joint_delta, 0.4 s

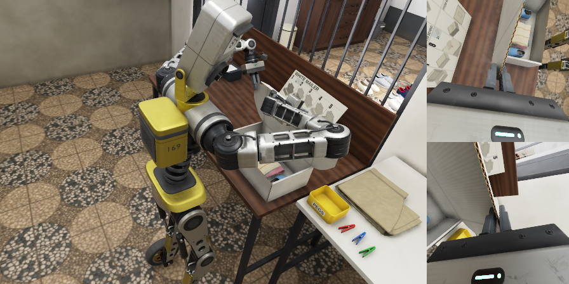R joints 104 33 -104 127 30 -88 12, 504 -85 1151, 91 -1 -40, 40 -1 92, 8. L joints 92 47 -94 57 127 -83 -83, 555 276 1065, 0 -57 -82, -100 1 -1, 8. Torso joints 481. Base. Camera -370 -746 1824, 43 63 -64, 86 -50 8

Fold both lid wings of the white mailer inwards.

R449469392521235415601499 L500499500499500500500501 B500500500
